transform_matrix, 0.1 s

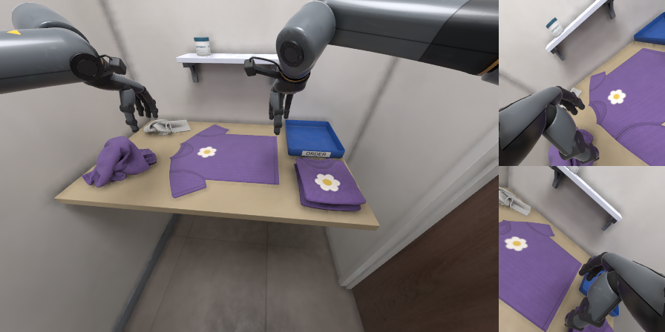R 588 -77 216, 0 0 -100, 100 -5 0, 73, tips 17 2 123, 28 91 125, 6 92 125, -17 92 121. L 595 305 219, 0 0 -100, -100 6 0, 72, tips 17 -2 124, 28 -91 125, 6 -91 125, -17 -92 121. Base. Head 0 40. Camera 135 0 429, 77 0 -64, 0 -100 0
right matrix: 0.055 0.998 0.002 0.588 0.998 -0.055 0.005 -0.077 0.005 0.002 -1.000 0.216; gripper: 0.073; thumb: 0.017 0.002 0.123; index: 0.028 0.091 0.125; middle: 0.006 0.092 0.125; ring: -0.017 0.092 0.121
left matrix: -0.061 -0.998 0.000 0.595 -0.998 0.061 0.003 0.305 -0.003 0.000 -1.000 0.219; gripper: 0.072; thumb: 0.017 -0.002 0.124; index: 0.028 -0.091 0.125; middle: 0.006 -0.091 0.125; ring: -0.017 -0.092 0.121
base: 0.000 0.000 0.000
head: -0.001 0.697

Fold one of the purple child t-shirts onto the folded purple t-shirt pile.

right matrix: 0.060 0.998 0.002 0.595 0.998 -0.060 0.003 -0.077 0.003 0.002 -1.000 0.179; thumb: 0.017 0.003 0.124; index: 0.027 0.091 0.124
left matrix: -0.067 -0.998 0.000 0.608 -0.998 0.067 0.002 0.299 -0.002 0.000 -1.000 0.183; index: 0.028 -0.090 0.125
